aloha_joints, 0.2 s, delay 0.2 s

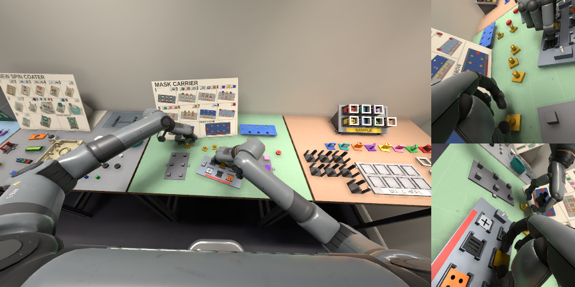R joints 12 28 -42 116 31 -64 -13, 477 -25 17, 12 -4 -99, 45 89 2, 8, tips 17 29 107, 25 62 108, 6 45 64, -14 43 57. L joints 39 52 -49 92 83 -52 -34, 596 164 30, 1 1 -100, -39 92 0, 8, tips 17 -29 108, 25 -64 109, 6 -44 75, -13 -40 67. Torso joints 720. Base. Camera 125 2 618, 62 2 -78, 3 -100 0
[0.687, 0.915, -0.858, 1.609, 1.453, -0.911, -0.601, 0.09, 0.017, -0.029, 0.108, 0.025, -0.064, 0.109, 0.006, -0.044, 0.075, -0.013, -0.040, 0.067, 0.211, 0.497, -0.730, 2.019, 0.540, -1.122, -0.227, 0.09, 0.017, 0.029, 0.107, 0.025, 0.062, 0.108, 0.006, 0.045, 0.064, -0.014, 0.043, 0.057, 0.720, 0.000, 0.000, 0.000]

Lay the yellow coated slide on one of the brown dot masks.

[0.688, 0.913, -0.858, 1.605, 1.454, -0.911, -0.603, 0.09, 0.017, -0.030, 0.107, 0.025, -0.064, 0.109, 0.006, -0.044, 0.075, -0.013, -0.040, 0.067, 0.210, 0.495, -0.733, 2.006, 0.539, -1.112, -0.232, 0.00, 0.018, 0.032, 0.106, 0.025, 0.060, 0.108, 0.006, 0.045, 0.065, -0.014, 0.042, 0.058, 0.720, 0.000, 0.000, 0.000]
